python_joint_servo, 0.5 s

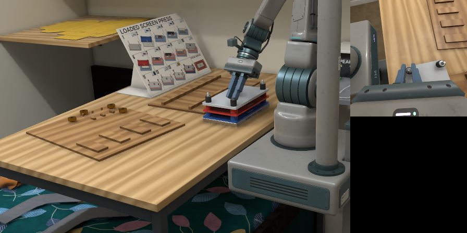R joints 93 19 58 136 21 53 -132, 329 -88 944, 8 59 -81, 99 -13 0, 15. Torso joints 481. Base. Camera -539 1342 1461, 58 -75 -33, -80 -59 -7
arm.servo_j([1.617, 0.330, 1.005, 2.372, 0.359, 0.920, -2.302])
arm.gripper.move(0.015)
torso.move(0.481)
base.move(0.000, 0.000, 0.000)

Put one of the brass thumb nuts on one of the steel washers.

arm.servo_j([1.624, 0.317, 1.011, 2.368, 0.366, 0.935, -2.304])
arm.gripper.move(0.030)
